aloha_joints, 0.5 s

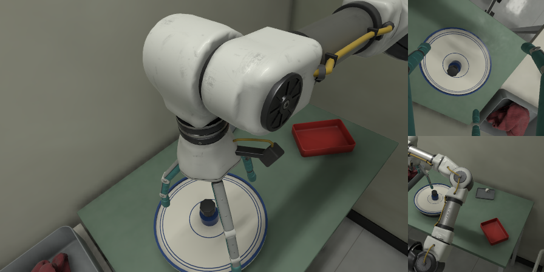R joints 127 3 -84 88 120 -98 -1, 499 160 246, 0 0 -100, 0 100 0, 175, tips 0 -96 200, 83 48 200, -83 48 200. Torso joints 245. Base. Camera 321 304 667, 55 -44 -71, -70 -70 -11
[2.223, 0.047, -1.464, 1.538, 2.086, -1.703, -0.017, 1.00, 0.000, -0.096, 0.200, 0.083, 0.048, 0.200, -0.083, 0.048, 0.200, 0.245, 0.000, 0.000, 0.000]

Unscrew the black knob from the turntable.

[2.265, 0.063, -1.567, 1.540, 2.126, -1.619, 0.476, 0.86, 0.000, -0.080, 0.200, 0.069, 0.039, 0.200, -0.069, 0.040, 0.200, 0.245, 0.000, 0.000, 0.000]
